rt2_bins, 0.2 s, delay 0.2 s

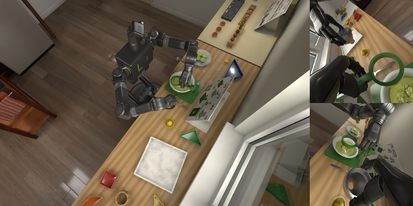R 493 -207 261, 0 0 -100, 15 99 0, 85, tips 15 -4 125, 23 97 125, 6 97 126, -10 43 56, -22 42 51. L 483 4 214, 12 6 -99, -9 99 5, 15, tips 15 -31 124, 24 -60 125, 6 -61 125, -10 -43 56, -22 -41 51. Base. Camera 772 -598 1387, -29 27 -92, 80 59 -8

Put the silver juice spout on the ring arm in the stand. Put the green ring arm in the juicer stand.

0 128 129 128 128 128 128 67 128 128 128 128 128 128 128 128 128 128 128 128 128 128 128 132 139 121 126 135 121 255 128 128 128 128 128 128 128 128 128 128 128 128 128 128 128 128 128 128
